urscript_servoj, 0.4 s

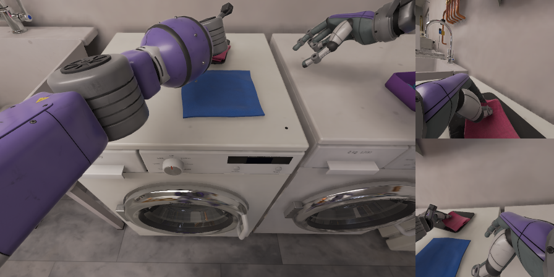R joints 99 50 -47 79 -88 60 -148, 659 -202 102, -3 69 -72, 100 2 -2, 43, tips 15 7 124, 15 87 125, 6 44 74, -10 41 66. L joints 113 -2 -80 31 8 -63 133, 838 89 47, 74 -10 -66, -35 -90 -25, 0, tips 20 -42 124, 16 -60 125, 6 -45 63, -10 -43 55. Torso joints 307. Camera 194 4 332, 63 3 -77, 5 -100 0
servoj([1.7332, 0.8671, -0.8152, 1.3795, -1.5368, 1.0481, -2.5867]) # right
rq_move(140) # right
set_thumb([0.015, 0.007, 0.124]) # right
set_index([0.015, 0.087, 0.125]) # right
set_middle([0.006, 0.044, 0.074]) # right
set_ring([-0.010, 0.041, 0.066]) # right
servoj([1.9739, -0.0387, -1.3985, 0.5392, 0.1427, -1.1017, 2.3246]) # left
rq_move(255) # left
set_thumb([0.020, -0.042, 0.124]) # left
set_index([0.016, -0.060, 0.125]) # left
set_middle([0.006, -0.045, 0.063]) # left
set_ring([-0.010, -0.043, 0.055]) # left
set_torso([0.307])

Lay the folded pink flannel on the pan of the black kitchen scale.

servoj([1.7334, 0.8657, -0.8152, 1.3760, -1.5360, 1.0486, -2.5892]) # right
rq_move(138) # right
set_ring([-0.010, 0.040, 0.066]) # right
servoj([1.9728, -0.0261, -1.2594, 0.5048, 0.2936, -1.0443, 2.2643]) # left
set_thumb([0.022, -0.082, 0.098]) # left
set_index([0.024, -0.019, 0.099]) # left
set_ring([-0.010, -0.042, 0.056]) # left
